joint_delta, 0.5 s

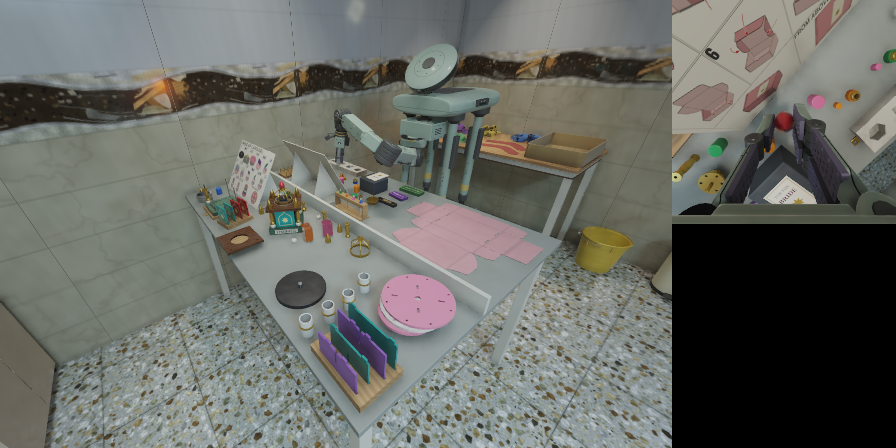R joints -26 105 63 118 65 96 -53, 524 -262 171, 1 -17 -99, -73 -68 11, 22. Torso joints 575. Base. Camera 1434 946 663, -50 -70 -51, -80 60 -4

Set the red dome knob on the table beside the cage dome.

R288468463505469520697490 B500500500
